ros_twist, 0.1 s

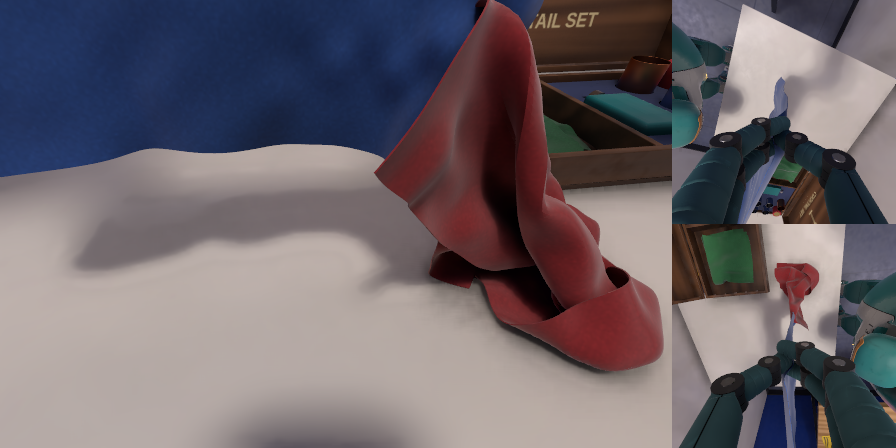R 332 -118 372, 10 8 -99, -99 5 -10, 0, tips 0 0 144, 12 1 146, -12 6 148. L 337 135 374, 10 -5 -99, 95 30 8, 0, tips 0 -2 143, 12 -2 145, -12 -5 148. Base. Head -9 41. Camera 191 -13 184, 74 -11 -66, -15 -99 0

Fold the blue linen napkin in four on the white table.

right_twist: {linear: {x: 0.007, y: 0.064, z: -0.050}, angular: {x: 0.00, y: 0.00, z: 0.00}}
right_gripper: {position: 0.000}
right_thumb: {thumb_x: 0.000, thumb_y: 0.000, thumb_z: 0.000}
right_index: {index_x: 0.000, index_y: 0.000, index_z: 0.000}
right_middle: {middle_x: 0.000, middle_y: 0.000, middle_z: 0.000}
left_twist: {linear: {x: 0.008, y: 0.063, z: -0.056}, angular: {x: 0.00, y: 0.00, z: 0.00}}
left_gripper: {position: 0.000}
left_thumb: {thumb_x: 0.000, thumb_y: 0.000, thumb_z: 0.000}
left_index: {index_x: 0.000, index_y: 0.000, index_z: 0.000}
left_middle: {middle_x: 0.000, middle_y: 0.000, middle_z: 0.000}
cmd_vel: {linear: {x: 0.000, y: 0.000}, angular: {z: 0.00}}
head: {pan: 0.00, tilt: 0.00}
